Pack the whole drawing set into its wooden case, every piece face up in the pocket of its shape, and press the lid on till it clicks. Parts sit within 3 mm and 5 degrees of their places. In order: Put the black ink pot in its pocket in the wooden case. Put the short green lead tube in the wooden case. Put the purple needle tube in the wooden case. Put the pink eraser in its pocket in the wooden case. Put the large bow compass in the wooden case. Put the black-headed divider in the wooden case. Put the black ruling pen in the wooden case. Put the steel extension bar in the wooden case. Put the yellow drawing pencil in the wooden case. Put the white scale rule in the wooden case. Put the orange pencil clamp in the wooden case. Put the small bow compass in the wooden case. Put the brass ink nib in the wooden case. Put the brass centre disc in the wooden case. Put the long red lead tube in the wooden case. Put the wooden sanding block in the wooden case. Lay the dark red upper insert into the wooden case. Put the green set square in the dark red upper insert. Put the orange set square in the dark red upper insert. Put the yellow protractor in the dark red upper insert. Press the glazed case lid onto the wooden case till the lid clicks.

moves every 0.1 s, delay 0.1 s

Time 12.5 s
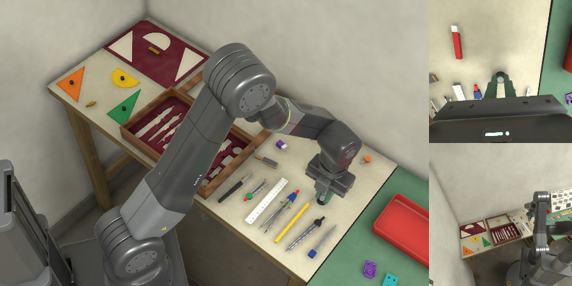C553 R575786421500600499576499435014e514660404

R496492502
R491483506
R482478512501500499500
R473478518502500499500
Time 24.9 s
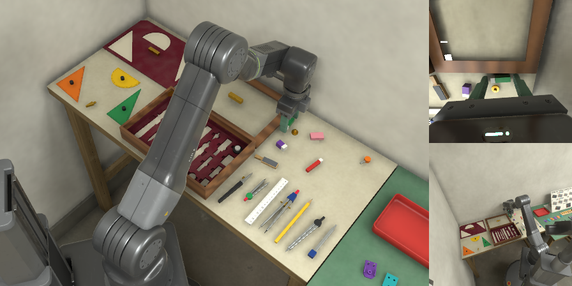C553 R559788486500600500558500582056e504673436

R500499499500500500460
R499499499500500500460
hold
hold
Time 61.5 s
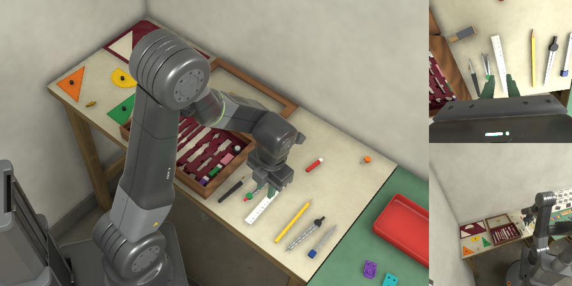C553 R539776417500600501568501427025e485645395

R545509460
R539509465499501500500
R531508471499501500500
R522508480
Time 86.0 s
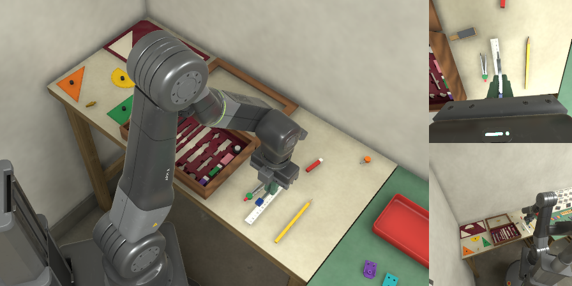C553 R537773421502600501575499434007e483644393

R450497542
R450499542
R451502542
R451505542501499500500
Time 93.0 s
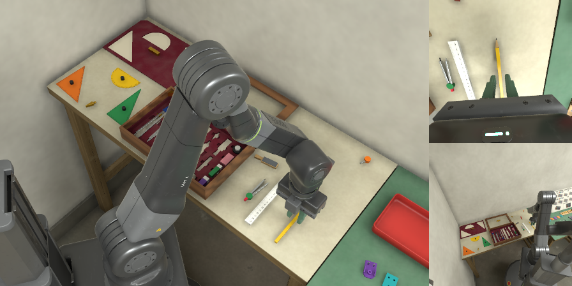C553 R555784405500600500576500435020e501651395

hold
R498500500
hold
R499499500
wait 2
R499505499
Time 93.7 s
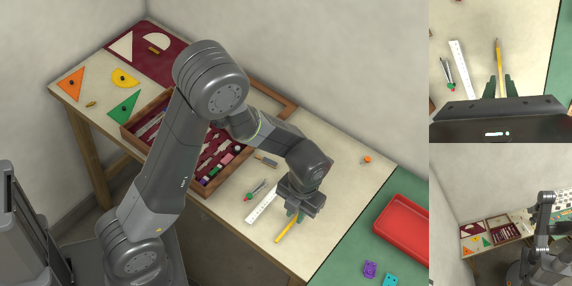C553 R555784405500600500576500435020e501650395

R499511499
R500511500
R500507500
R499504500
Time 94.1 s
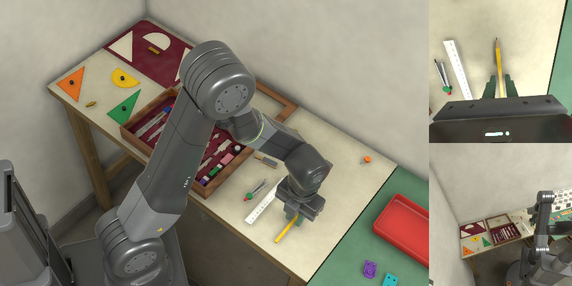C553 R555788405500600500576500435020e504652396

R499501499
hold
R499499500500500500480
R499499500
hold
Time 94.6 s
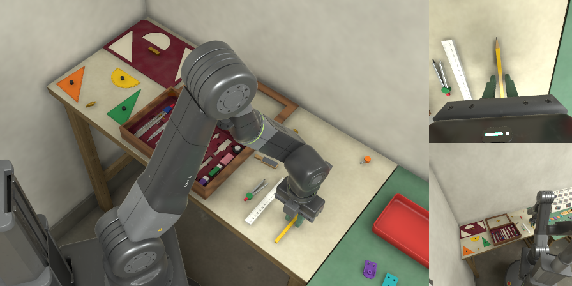C553 R555789405500600500576500435020e505653397

hold
hold
hold
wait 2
R497490502501496500500
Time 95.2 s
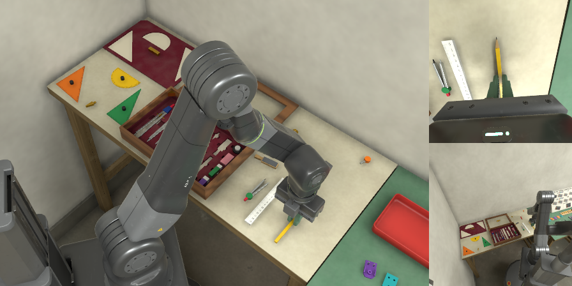C553 R555789405500600500576500435007e505653396

R493479505500492500500
R486475510500485500500
R481477516500477500500
R475480521500470501500
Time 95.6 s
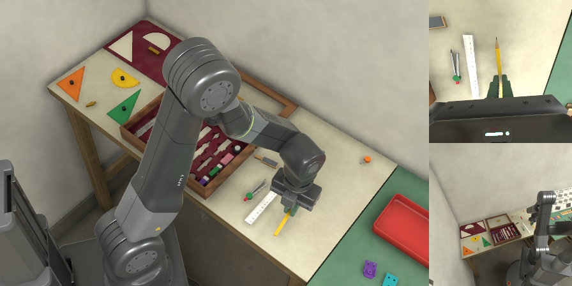C553 R551780409500600500586500449007e498649394

R471484525500465501500
R470487526500463500500
R469489526500462500500
R469492526500462501500
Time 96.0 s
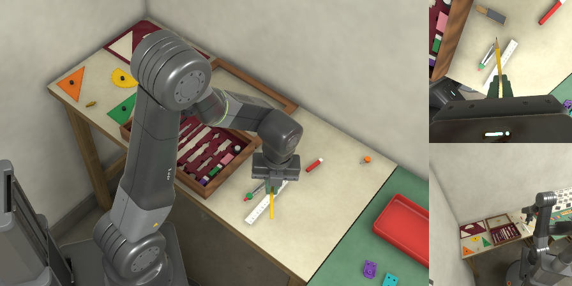C553 R538773420501600499600499501007e485645394

R469494527500462501500
R469495527500462500500
R469496526500463500500
R469497526500463500500
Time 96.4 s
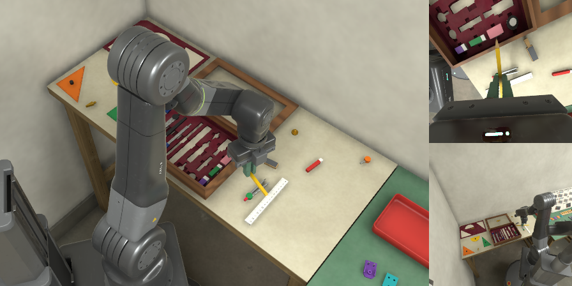C553 R525771432501600499583500556007e477643395

R470499526500462501500
R470501527500462501500
R469502527500463500500
R469503527501463500500
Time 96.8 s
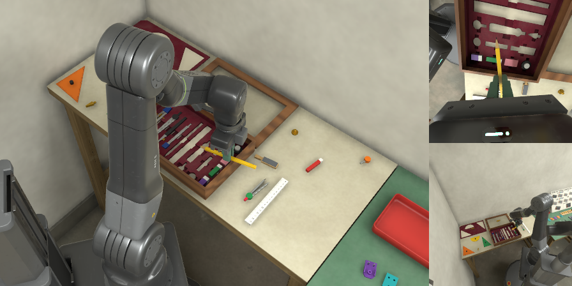C553 R511771444502600499538501593007e471643398

R470504527501462500500
R470506527500462500500
R470508527500462500500
R470510527501463501500
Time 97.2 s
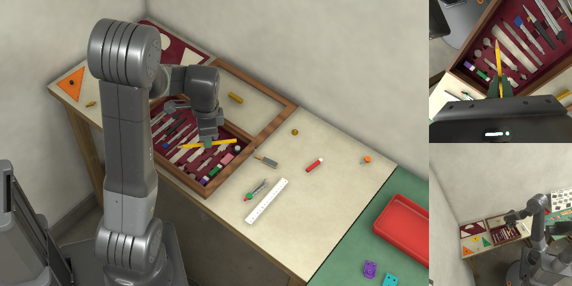C553 R497773457504600500480501598007e467644403

R471511526501464501500
R475511522501468500500
R479511518501474500500
R486511512501483500500
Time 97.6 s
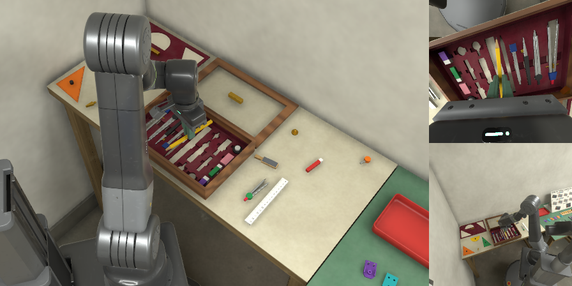C553 R485778467503600502434501575007e462647412

R492511507500490501500
R496509503500495501500
R499507500
R500505499
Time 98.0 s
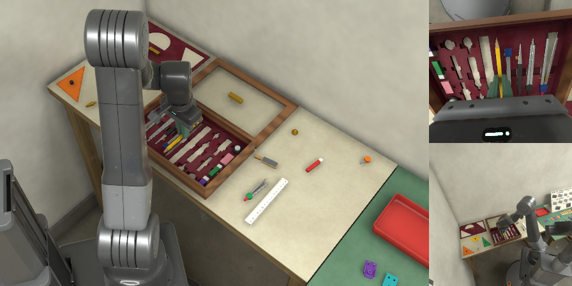C553 R482783471502600503424500565007e461649418

R501503499
hold
hold
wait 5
R501501499
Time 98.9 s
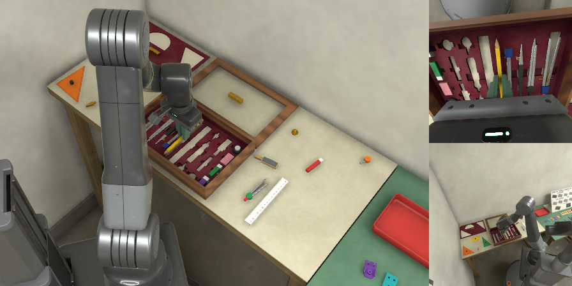C553 R482784470502600503424500565007e461650419

R501503499
R500504498
R499504498
R499503498499500501500
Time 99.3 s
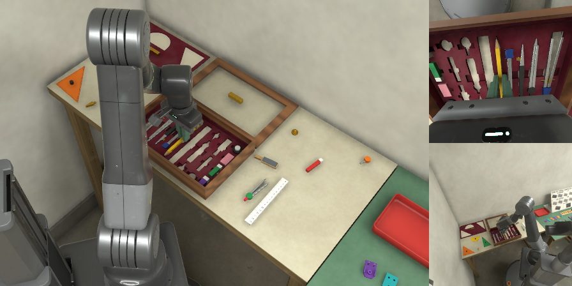C553 R482785470502600503424500565007e461650420

R500502499498500502500
R500501500498500502500
hold
hold
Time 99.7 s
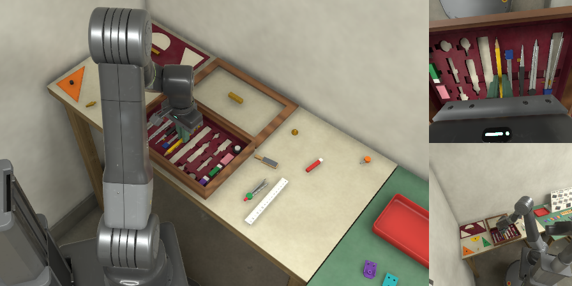C553 R482786470500600500424500565007e462651421

hold
hold
R500500498500500500510
R500500498500500500506
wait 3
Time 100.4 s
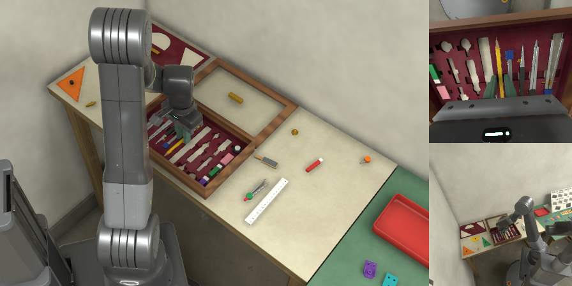C553 R482786470500600500424500565017e462651421

hold
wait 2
R501494499
R502489499500501500500
R504487496500506500500
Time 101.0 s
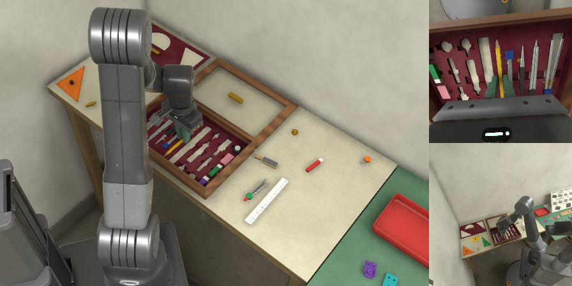C553 R482785470500600500424500565013e462651421

R507488493500512500500
R513489489500519500500
R517489485500526500500
R521490481500532500500
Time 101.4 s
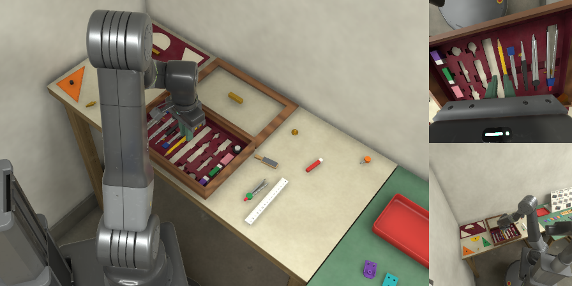C553 R485780467500600500437500578013e463648415

R523491480500535500500
R523492480500536500500
R523492479500537499500
R523493479499537499500
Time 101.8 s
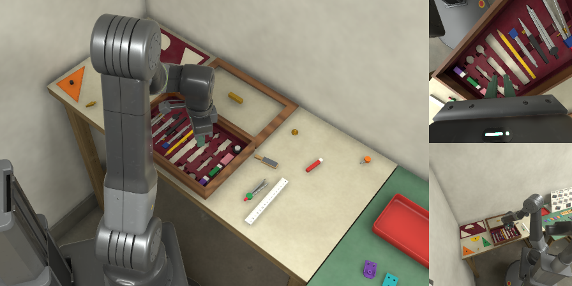C553 R495776459499600501484499599013e467645408

R523493479499536500500
R524494479500536500500
R524495479500537499519
R523496479500537499500
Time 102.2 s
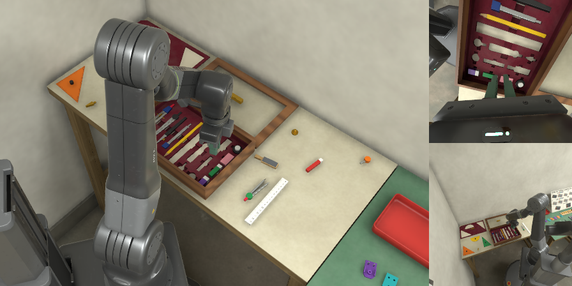C553 R505773450499600500540500592013e470644402

R523498480500536500500
R523499480500536500500
R524501480499537500500
R524503479499537500500
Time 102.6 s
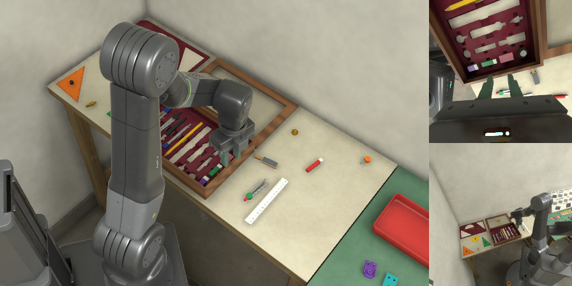C553 R516772441499600501583500556032e473643398

R523506480500536499500
R523508480500536499500
R523510479499536500500
R523511480500536500500
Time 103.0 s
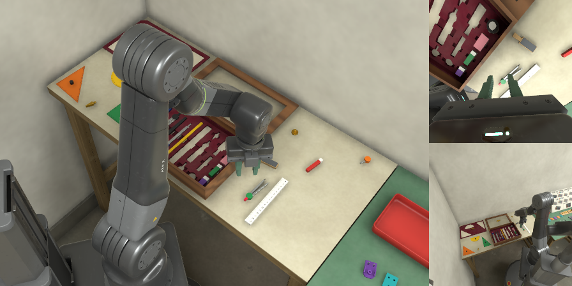C553 R526775432500600501600500502032e479644398

R522511480500535499500
R519510482499531499500
R516510486499525499500
R510510490500517500500
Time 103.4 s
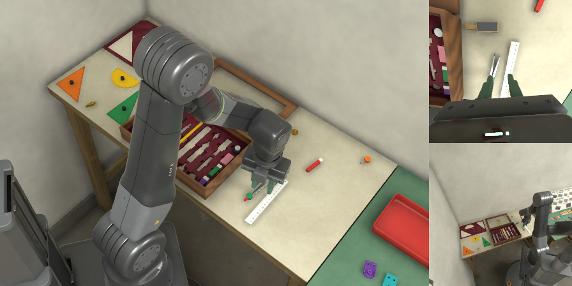C553 R536780423500600500588500452032e487646399

R506508494500510500500
R503505497500505499500
R500502499
hold
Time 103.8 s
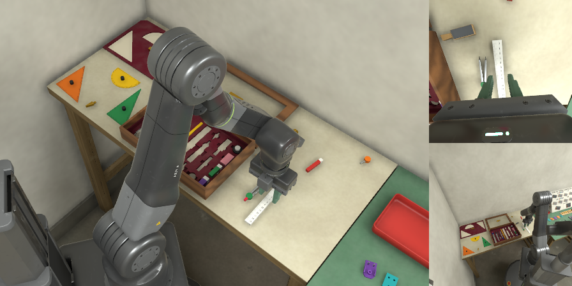C553 R539784421500600500577500436032e492648400

hold
hold
R499506500
R499511500
R499511499
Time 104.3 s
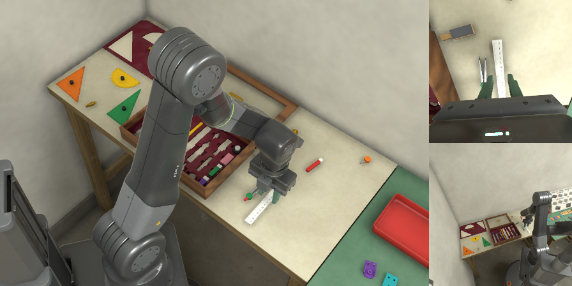C553 R539785421501600500577500436032e492649401

R500507499
R500504499
hold
hold
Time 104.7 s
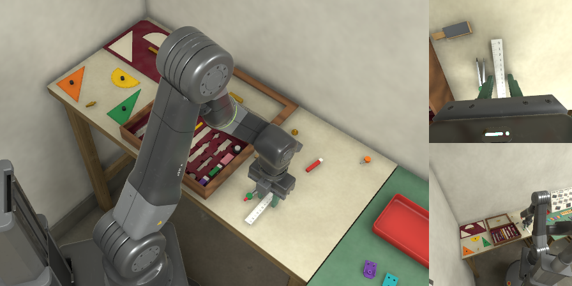C553 R539789420500600500577500436032e495650403

R499499500500500500468
hold
hold
hold
hold
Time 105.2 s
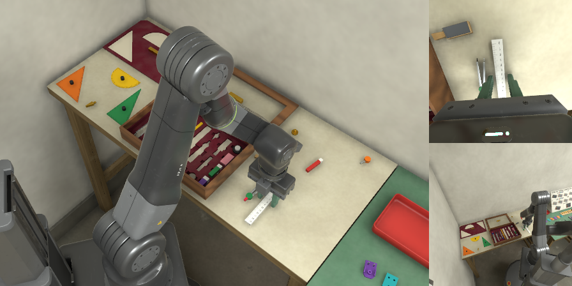C553 R539789421500600500577500436023e495650403

hold
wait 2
R496491502
R491482507
R483476514
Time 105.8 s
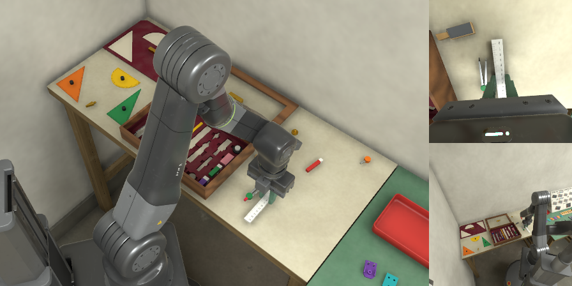C553 R538786422500600500577500436019e493650403

R475474521
R467474527501501500500
R462476532
R459480534501500500500
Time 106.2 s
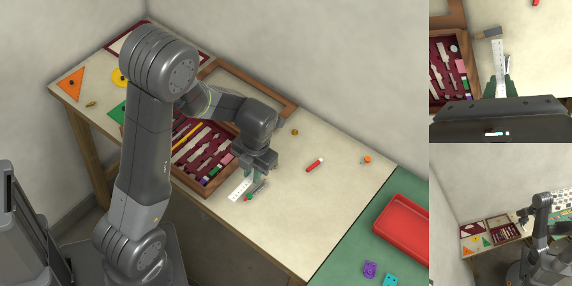C553 R526775432501600501577500436019e481645398

R458486535501500500500
R458494535
R459501536501501500500
R460506536
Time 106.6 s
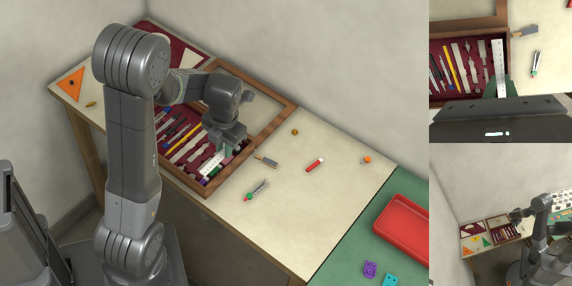C553 R508770448502600501576499436019e470643398

R460510534502500500500
R465514530
R472516524
R481516517
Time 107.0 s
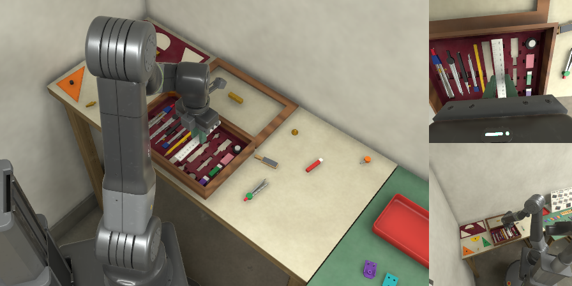C553 R492775462503600502576499435019e465645406

R488516509
R495514503
R499512500
R500508500
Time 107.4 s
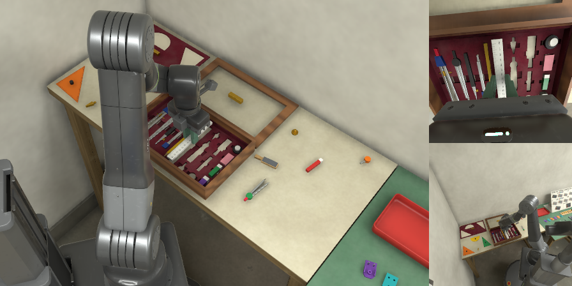C553 R487782466502600503576500435019e463648415

R500505500
hold
hold
hold
R500501499500501500500
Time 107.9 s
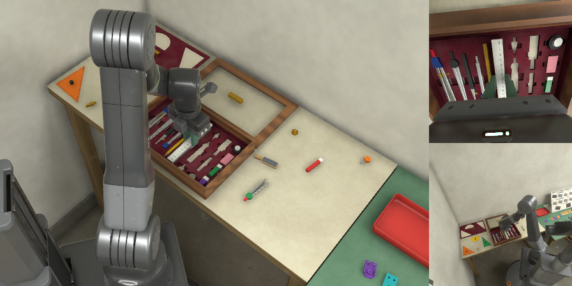C553 R487784466502600503576500435019e464649417

R500502499
R500503498
R500504498
R499504499499500501500
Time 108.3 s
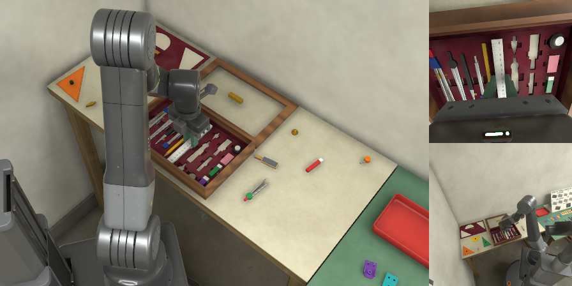C553 R487785466502600503576500435019e464649418

R499503499498500502500
R500501499498500502500
hold
hold
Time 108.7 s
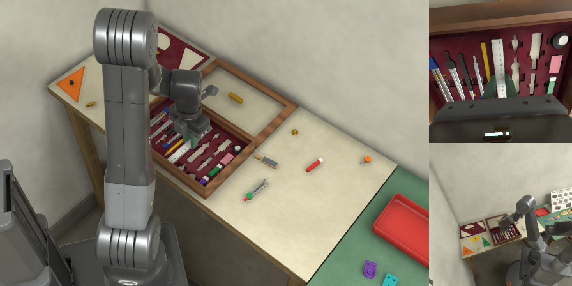C553 R487786466500600500576500435019e464650420

R500500499500500500510
R500500499500500500503
hold
hold
R500500500
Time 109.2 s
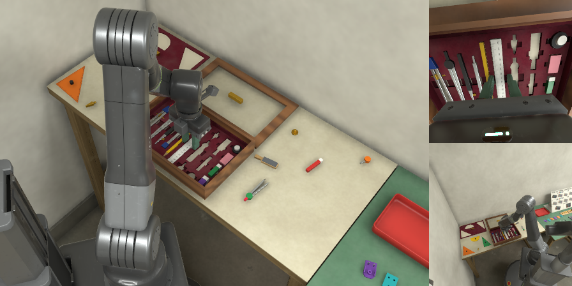C553 R487786466500600500576500435027e465650420

hold
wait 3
R501493499
R503486499
R510482498500501499500
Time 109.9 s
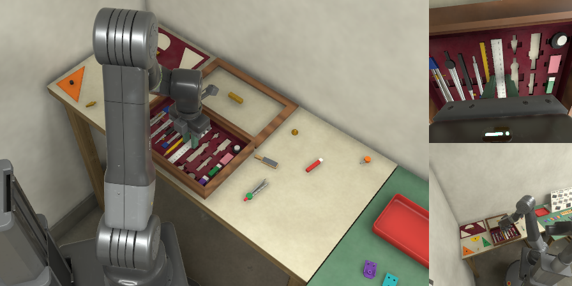C553 R487785466500600500576500435022e464650419

R520483497
R533485496501501500500
R545486495501502499500
R554487494501502499500
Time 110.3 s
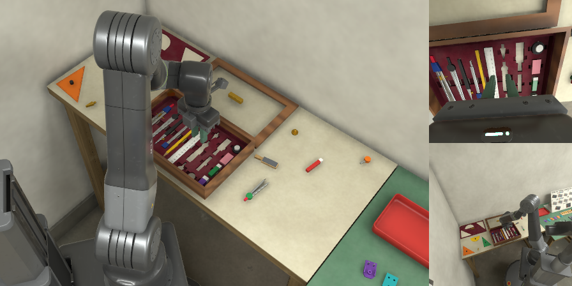C553 R496778465500600501575500434022e467648413

R559489493501502499508
R562491494501502498500
R562494494501502498500
R562497493501502498500
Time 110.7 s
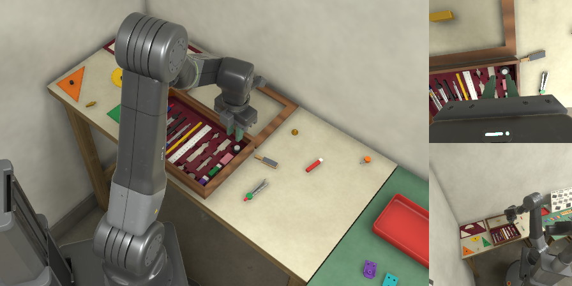C553 R521773462502600502573500431022e478649412

R562499493502502498500
R562502493501502498500
R562503493501503498500
R562505494501503498500
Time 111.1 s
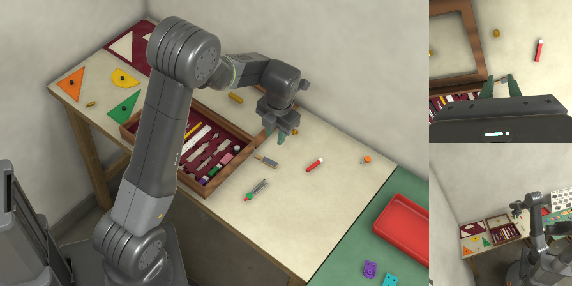C553 R549773459504600504570500429030e492653414

R562506493501502498500
R562507493501502498500
R561507493502502498500
R560508494502502498500
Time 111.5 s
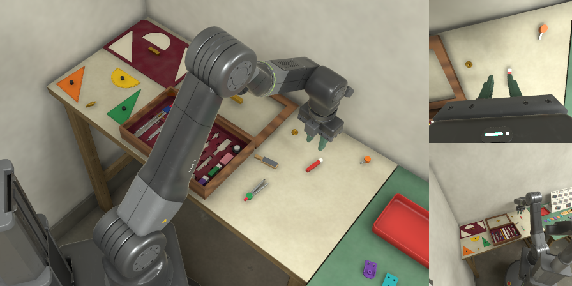C553 R576775457506600506568500426030e508662416

R558508494501502498500
R551508494501502498500
R541508495501502498500
R528508497
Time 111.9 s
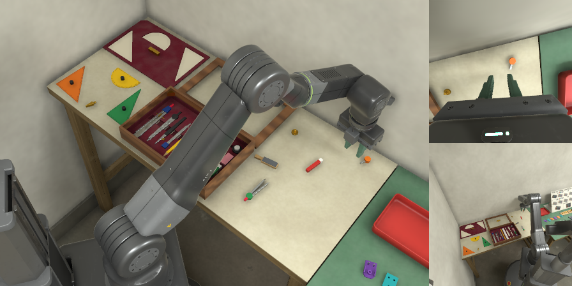C553 R602779454508599507566500425030e523674417

R517508498
R507506499
R501504499
hold
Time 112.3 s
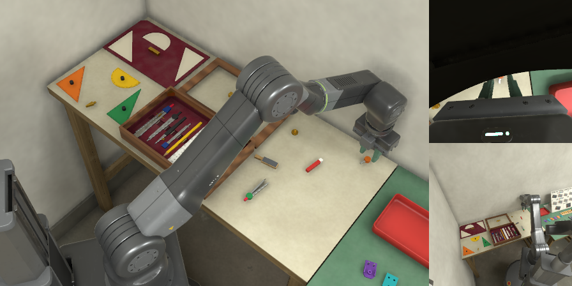C553 R611783453509599508565500424030e529681418

hold
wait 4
R499498499
hold
hold
